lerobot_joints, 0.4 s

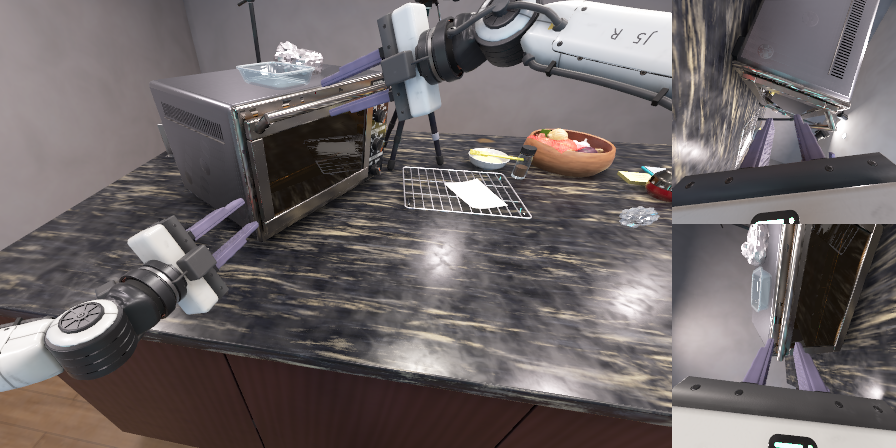R joints 111 16 -98 62 -43 34 61, 668 100 359, 43 82 -39, -20 -33 -92, 36. L joints 35 74 -57 137 157 50 -149, 536 242 185, 98 -17 -7, 14 45 88, 36. Torso joints 399. Camera 156 14 473, 79 13 -59, 16 -99 0
{"right_j1.pos": 110.6, "right_j2.pos": 16.1, "right_j3.pos": -98.4, "right_j4.pos": 61.8, "right_j5.pos": -43.1, "right_j6.pos": 34.1, "right_j7.pos": 60.9, "right_grip.pos": 28, "left_j1.pos": 34.7, "left_j2.pos": 74.0, "left_j3.pos": -57.4, "left_j4.pos": 137.0, "left_j5.pos": 156.6, "left_j6.pos": 49.9, "left_j7.pos": -149.3, "left_grip.pos": 28, "t1.pos": 398.5}

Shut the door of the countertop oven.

{"done": true}
